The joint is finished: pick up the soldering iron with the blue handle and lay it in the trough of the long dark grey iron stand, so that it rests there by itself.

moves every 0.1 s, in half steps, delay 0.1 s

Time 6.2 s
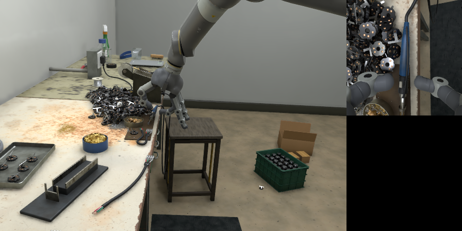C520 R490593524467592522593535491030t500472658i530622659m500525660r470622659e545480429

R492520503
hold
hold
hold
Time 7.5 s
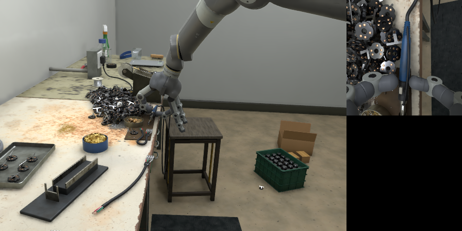C520 R488596525467592523593536491015t500479658i530621661m500517660r470621661e545484430

Rt500504500
Rt500500499m500499500
Rt500501498i500503497m500496498r500503497
Rt500503497i500499500m500493496r500499500
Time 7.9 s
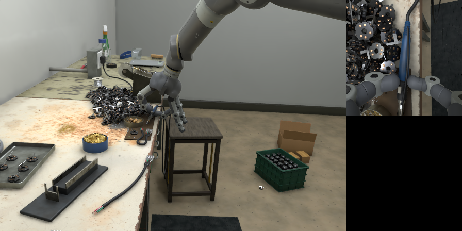C520 R488596525467592523593536491011t500481658i530620661m500515661r470620661e545484430

Rt500505497i500495504m500491495r500495504
Ri500494505r500494505
Rt500506498i500495504m500491495r500495504
Ri500496503r500496503
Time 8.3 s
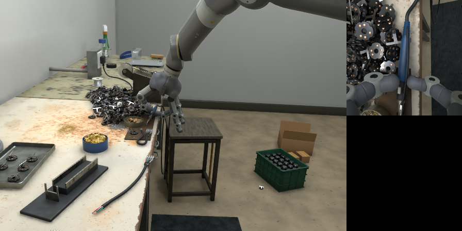C520 R488596525467592523593536491010t500481658i530613667m500514660r470613667e545484430

Rm500490495
Ri500497502r500497502
hold
hold
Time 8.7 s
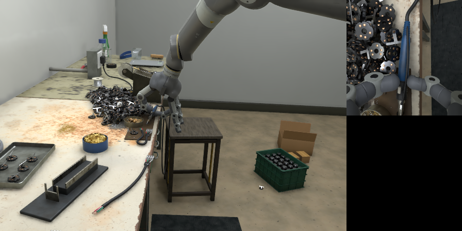C520 R488596525467592523593536491010t500481658i530608670m500514661r470608670e545484430

hold
R501494498i500499501r500499501
R503484497
R507466494
R511450487
